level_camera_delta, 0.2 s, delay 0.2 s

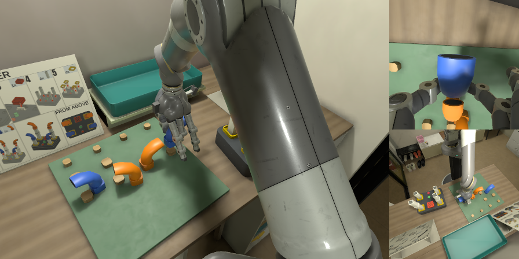R -33 596 607, 0 100 0, 64 0 -77, 31, tips 0 -29 175, 30 98 175, 0 25 177, -30 106 171. Camera 706, 5 69 73, 100 -8 0

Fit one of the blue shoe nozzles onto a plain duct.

R504401500500500500485t500515495i500500500m500478492r500498501
